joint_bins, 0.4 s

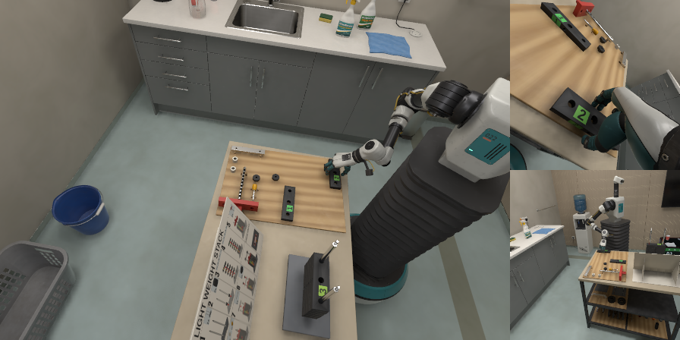R joints -55 20 126 -29 -64 82, 121 -374 27, -7 -6 -100, 58 -81 0, 60, tips 15 10 124, 24 84 125, 6 84 125, -10 41 66, -22 39 60. Torso joints 410. Base. Camera 997 -204 1048, -48 -36 -80, -67 74 7

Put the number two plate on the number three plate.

128 128 128 128 128 128 129 128 132 128 128 123 128 128 123 128 128 128 128 128 128 128 128 128 128 128
